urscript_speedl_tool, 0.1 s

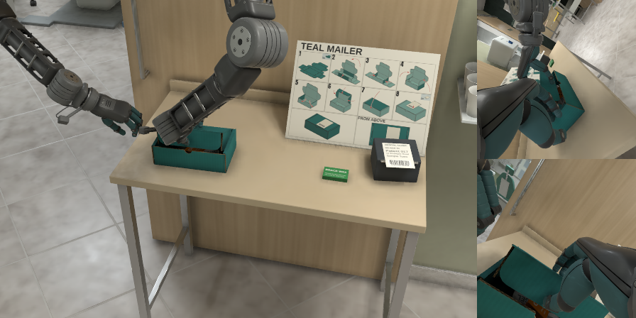R -150 901 1367, 10 91 41, 19 -42 89, 44, tips 15 17 125, 21 75 125, 4 76 126, -13 75 122. L -324 899 1369, 22 90 38, -96 14 22, 21, tips 15 -29 124, 21 -65 125, 4 -65 125, -12 -66 121. Base. Camera 1807, -1 59 81, 100 1 0

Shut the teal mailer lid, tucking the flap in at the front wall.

speedl(in_tool([0.002, -0.027, 0.021, -0.15, 0.01, 0.00]), a=5) # right
rq_move(176) # right
set_thumb([0.000, 0.000, 0.000]) # right
set_index([0.002, 0.021, 0.002]) # right
set_middle([-0.001, 0.014, -0.001]) # right
set_ring([0.000, 0.011, 0.000]) # right
speedl(in_tool([0.000, 0.000, 0.000, 0.00, 0.00, 0.00]), a=5) # left
rq_move(199) # left
set_thumb([0.000, 0.000, 0.000]) # left
set_index([0.000, 0.000, 0.000]) # left
set_middle([0.000, 0.000, 0.000]) # left
set_ring([0.000, 0.000, 0.000]) # left
set_base([0.000, 0.000, 0.00])
